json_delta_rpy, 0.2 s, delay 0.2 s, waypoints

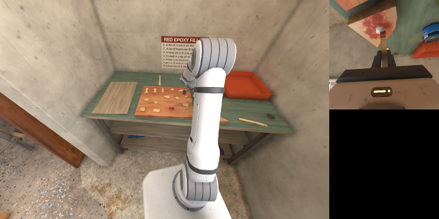R 477 -263 119, -36 -63 -69, 87 -49 -1, 15. Base. Camera 1 134 627, 67 -14 -73, -21 -98 0

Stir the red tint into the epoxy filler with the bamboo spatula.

{"arm": {"position": {"x": -9.0, "y": 6.0, "z": -2.0}, "rotation": {"roll": 0.1, "pitch": -0.1, "yaw": 0.1}, "grip": 0.07}, "base": {"forward": 0.3, "left": 0.0, "turn_left": 0.0}}
